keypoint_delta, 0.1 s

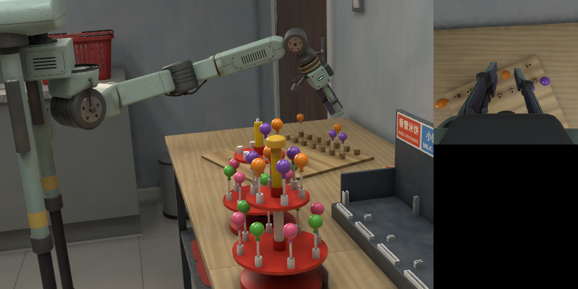R 342 406 1709, 50 87 5, 11 0 -99, 34. Base. Camera 544, -2 28 96, 100 6 0

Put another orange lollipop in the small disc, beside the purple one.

R500511499501500501501500501 B500500500
